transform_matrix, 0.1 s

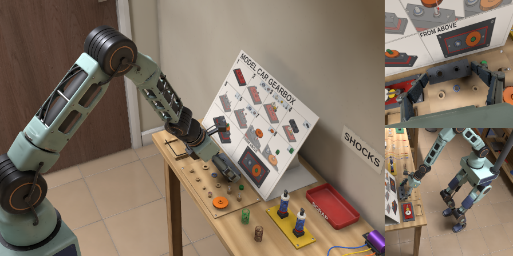R 644 -41 18, 54 -14 -83, -25 -97 0, 123. Base. Camera -190 -873 1104, 50 60 -62, 76 -65 -1
matrix: 0.805 -0.253 0.537 0.644 -0.211 -0.968 -0.138 -0.041 0.554 -0.002 -0.832 0.018; gripper: 0.123
base: 0.000 0.000 0.000

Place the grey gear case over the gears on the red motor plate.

matrix: 0.806 -0.252 0.536 0.643 -0.211 -0.968 -0.138 -0.041 0.554 -0.002 -0.833 0.018; gripper: 0.103
